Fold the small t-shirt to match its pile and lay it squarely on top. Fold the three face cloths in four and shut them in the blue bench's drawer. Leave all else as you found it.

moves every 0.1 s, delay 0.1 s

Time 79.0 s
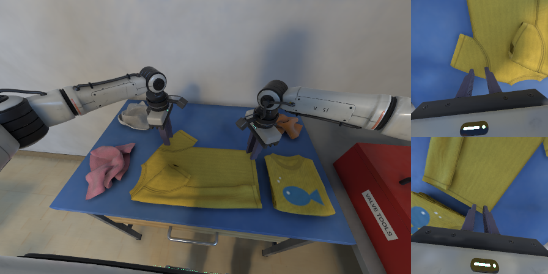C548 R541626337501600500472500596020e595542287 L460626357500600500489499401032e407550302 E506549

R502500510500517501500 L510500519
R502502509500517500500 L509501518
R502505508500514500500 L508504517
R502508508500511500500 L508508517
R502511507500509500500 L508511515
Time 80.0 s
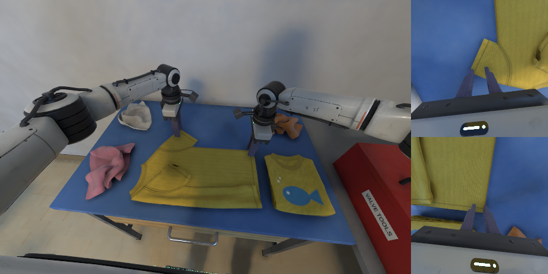C548 R543631344500600500510500599023e591546289 L467631371500600500489500401032e429552307 E506549

hold
R501503499 L500502501
R501505499 L501505501
R502507499 L501507500
R502506500 L501506500
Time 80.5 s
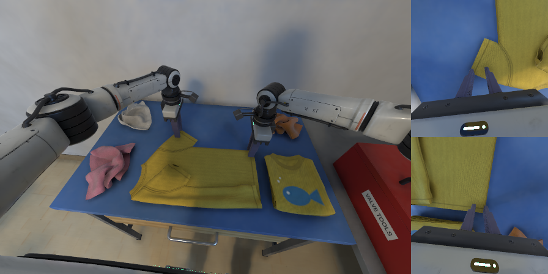C548 R543632344500600500510500599023e591546288 L467632371500600500490500401032e429553307 E506549

R502506499 L500505501
R501506499 L501505501
L501504500
R501503499500500500497 L500503499500500500493
L500503498
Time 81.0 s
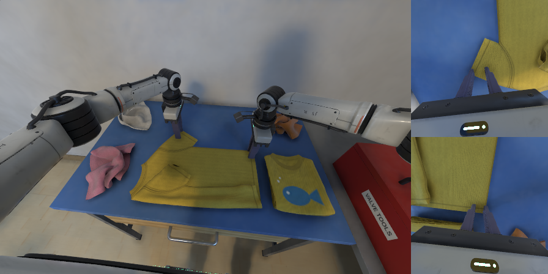C548 R544634344500600500510500599023e591547288 L467634372500600501490501401032e431554307 E506549

R500503498500500500493 L500503497500500500490
R500503498 L499503496499500500490
R500503497499500500496 L499503495499500500490
L499503495500500500490
R500503497500500500493 L499503496500500500492
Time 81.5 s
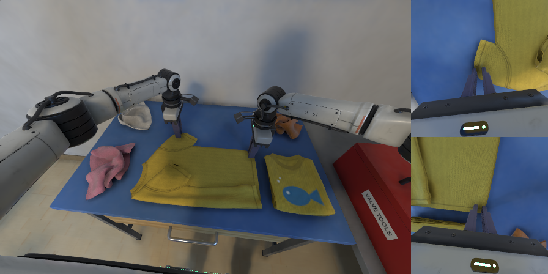C548 R544634343500600500510500599013e592547288 L467634370500600501490501401012e428554307 E506549

R500503496500500500493 L499503496499500500494
R500503496500500500495 L500503496
L500503496
R500503497
L499503498
